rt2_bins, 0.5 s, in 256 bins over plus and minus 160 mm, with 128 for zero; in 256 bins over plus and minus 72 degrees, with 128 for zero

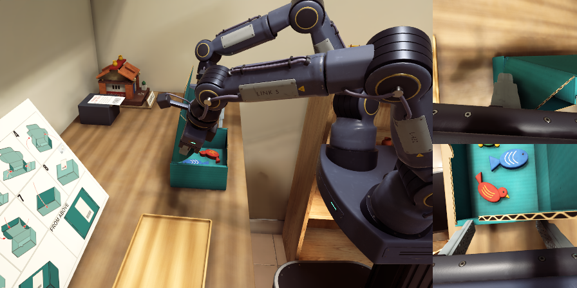R 539 -196 915, 3 40 -92, 100 -7 0, 92. L 592 64 970, 28 -41 -87, -19 -91 37, 0. Base. Camera 567 791 1393, -6 -87 -49, -100 4 5

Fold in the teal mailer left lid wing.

0 128 128 128 128 128 128 41 143 75 130 126 103 128 254 128 128 128
